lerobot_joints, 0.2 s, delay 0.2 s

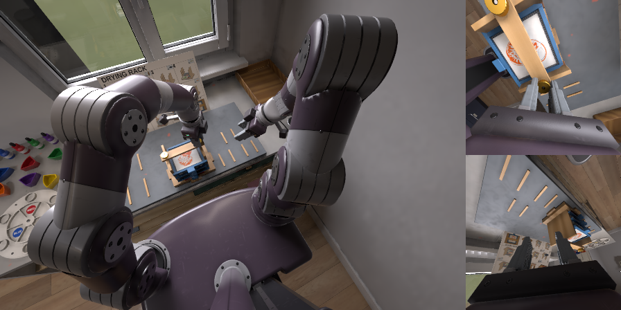R joints 33 -5 29 129 -119 -40 44, 341 -223 226, 37 43 -82, -76 64 0, 48. L joints -37 23 26 86 1 46 -88, 395 -70 188, 0 -1 -100, 82 -57 0, 24. Torso joints 705. Base. Camera -1 -29 781, 42 -20 -88, -43 -90 0
{"right_j1.pos": 33.3, "right_j2.pos": -5.0, "right_j3.pos": 29.3, "right_j4.pos": 128.7, "right_j5.pos": -118.9, "right_j6.pos": -40.0, "right_j7.pos": 44.0, "right_grip.pos": 51, "left_j1.pos": -37.5, "left_j2.pos": 22.6, "left_j3.pos": 25.6, "left_j4.pos": 85.8, "left_j5.pos": 0.6, "left_j6.pos": 45.9, "left_j7.pos": -88.0, "left_grip.pos": 26, "t1.pos": 704.9, "forward.pos": 0.0, "left.pos": 0.0, "turn_left.pos": 0.0}

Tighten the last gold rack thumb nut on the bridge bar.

{"right_j1.pos": 33.3, "right_j2.pos": -5.0, "right_j3.pos": 29.3, "right_j4.pos": 128.7, "right_j5.pos": -118.9, "right_j6.pos": -40.0, "right_j7.pos": 44.0, "right_grip.pos": 51, "left_j1.pos": -37.3, "left_j2.pos": 22.9, "left_j3.pos": 25.6, "left_j4.pos": 85.4, "left_j5.pos": 0.7, "left_j6.pos": 46.2, "left_j7.pos": -142.3, "left_grip.pos": 0, "t1.pos": 704.9, "forward.pos": -0.1, "left.pos": 0.0, "turn_left.pos": 0.0}
